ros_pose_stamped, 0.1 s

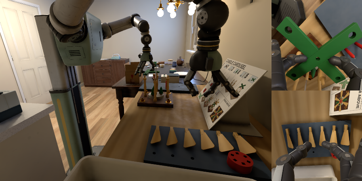R 595 -410 202, 3 15 -99, 98 -20 0, 21, tips 0 -20 145, 23 100 132, 0 19 147, -23 99 132. L 436 144 170, 0 0 -100, 85 53 0, 43, tips 0 34 130, 23 -87 141, 0 -27 130, -23 -79 145. Base. Camera 389 -868 371, -4 95 -32, 100 3 -5
right_pose: {position: {x: 0.5952, y: -0.4103, z: 0.2023}, orientation: {x: -0.771, y: -0.632, z: -0.056, w: 0.048}}
right_gripper: {position: 0.0212}
right_thumb: {thumb_x: 0.0000, thumb_y: -0.0204, thumb_z: 0.1451}
right_index: {index_x: 0.0230, index_y: 0.0996, index_z: 0.1319}
right_middle: {middle_x: 0.0000, middle_y: 0.0186, middle_z: 0.1470}
right_ring: {ring_x: -0.0230, ring_y: 0.0992, ring_z: 0.1322}
left_pose: {position: {x: 0.4364, y: 0.1436, z: 0.1701}, orientation: {x: -0.483, y: -0.876, z: -0.002, w: 0.001}}
left_gripper: {position: 0.0426}
left_thumb: {thumb_x: 0.0000, thumb_y: 0.0336, thumb_z: 0.1296}
left_index: {index_x: 0.0230, index_y: -0.0874, index_z: 0.1411}
left_middle: {middle_x: 0.0000, middle_y: -0.0266, middle_z: 0.1303}
left_ring: {ring_x: -0.0230, ring_y: -0.0786, ring_z: 0.1450}
base: {forward: 0.0000, left: 0.0000, turn_left: 0.000}

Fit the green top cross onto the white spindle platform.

right_pose: {position: {x: 0.5955, y: -0.4100, z: 0.2026}, orientation: {x: -0.771, y: -0.632, z: -0.057, w: 0.049}}
right_gripper: {position: 0.0210}
right_thumb: {thumb_x: 0.0000, thumb_y: -0.0207, thumb_z: 0.1450}
right_index: {index_x: 0.0230, index_y: 0.1030, index_z: 0.1285}
right_middle: {middle_x: 0.0000, middle_y: 0.0185, middle_z: 0.1470}
right_ring: {ring_x: -0.0230, ring_y: 0.1030, ring_z: 0.1286}
left_pose: {position: {x: 0.4433, y: 0.1025, z: 0.2034}, orientation: {x: -0.479, y: -0.878, z: -0.002, w: 0.001}}
left_gripper: {position: 0.0277}
left_thumb: {thumb_x: 0.0000, thumb_y: 0.0279, thumb_z: 0.1273}
left_index: {index_x: 0.0230, index_y: -0.0891, index_z: 0.1403}
left_middle: {middle_x: 0.0000, middle_y: -0.0193, middle_z: 0.1279}
left_ring: {ring_x: -0.0230, ring_y: -0.0783, ring_z: 0.1452}
